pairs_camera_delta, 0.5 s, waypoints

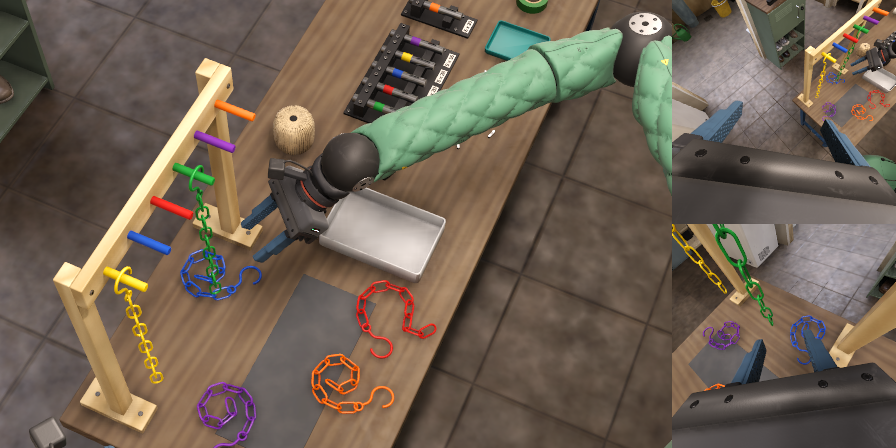R -126 23 1746, -71 56 43, -34 -81 48, 53. L -280 236 1078, -38 -18 91, 92 -3 38, 110. Camera 1665, 0 -52 -85

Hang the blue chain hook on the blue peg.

R: position x=+3 y=+17 z=+105 rotation rx=+0.7 ry=-9.5 rz=-18.9 | L: position x=+0 y=+1 z=+1
